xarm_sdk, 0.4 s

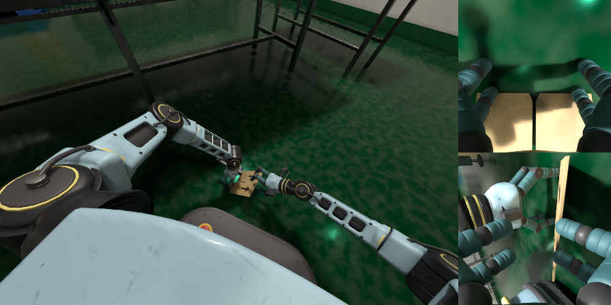R 417 47 126, 12 81 -58, -9 -57 -82, 38, tips 19 -28 112, 19 27 112, -19 27 111, -19 -28 112. L 431 157 13, 0 0 -100, 99 -14 0, 90, tips 19 53 131, 19 -53 131, -19 -53 131, -19 53 131. Base. Head 25 56. Camera 115 30 760, 51 24 -83, 42 -91 0
right.set_servo_cartesian([417.5, 46.9, 126.1, -125.3, 0.0, -8.5])
right.set_gripper_position(292)
right.move_thumb(18.6, -27.8, 112.0)
right.move_index(18.6, 26.7, 111.7)
right.move_middle(-18.6, 26.8, 111.4)
right.move_ring(-18.6, -27.9, 112.2)
left.set_servo_cartesian([431.5, 157.0, 13.0, -180.0, -0.2, 82.1])
left.set_gripper_position(684)
left.move_thumb(18.6, 53.0, 130.6)
left.move_index(18.6, -53.1, 130.6)
left.move_middle(-18.6, -53.1, 131.1)
left.move_ring(-18.6, 53.2, 131.0)
base.move(0.0, 0.0, 0.0)
head.move(24.9, 55.9)

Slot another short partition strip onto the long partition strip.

right.set_servo_cartesian([417.6, 52.9, 127.6, -124.1, 0.1, -8.5])
right.set_gripper_position(320)
right.move_thumb(18.6, -28.3, 112.0)
right.move_index(18.6, 31.4, 114.6)
right.move_middle(-18.6, 31.8, 115.5)
right.move_ring(-18.6, -28.5, 112.1)
left.set_servo_cartesian([430.4, 154.9, 9.9, -180.0, -0.2, 82.0])
left.set_gripper_position(681)
left.move_thumb(18.7, 52.9, 130.9)
left.move_index(18.6, -53.2, 130.7)
left.move_middle(-18.6, -52.1, 132.0)
left.move_ring(-18.6, 51.2, 132.0)
base.move(0.0, 0.2, 0.0)
